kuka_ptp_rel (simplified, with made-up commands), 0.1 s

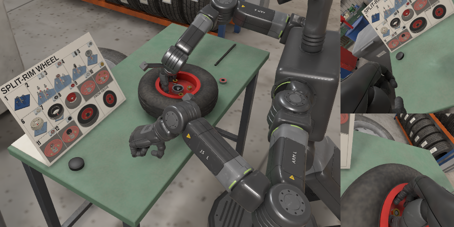R joints 106 -1 -106 83 -102 102 -44, 497 15 82, 1 1 -100, 58 -82 0, 13, tips 12 26 125, 16 63 125, 6 44 74, -10 40 66, -21 39 60. L joints 101 100 -79 126 82 -72 28, 371 421 169, 1 0 -100, -100 0 -1, 9, tips 18 -30 106, 18 -65 108, 6 -43 74, -10 -40 66, -21 -39 59. Torso joints 248. Base. Camera 43 1039 940, 29 -69 -66, -92 -39 0

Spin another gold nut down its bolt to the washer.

R: PTP_REL {A1 -0.86, A2 -0.24, A3 1.36, A4 0.55, A5 -0.80, A6 1.47, A7 0.67}
R: GRIP(5.1)
L: PTP_REL {A1 0.04, A2 0.01, A3 0.05, A4 0.02, A5 0.03, A6 -0.05, A7 0.00}
L: GRIP(9.6)
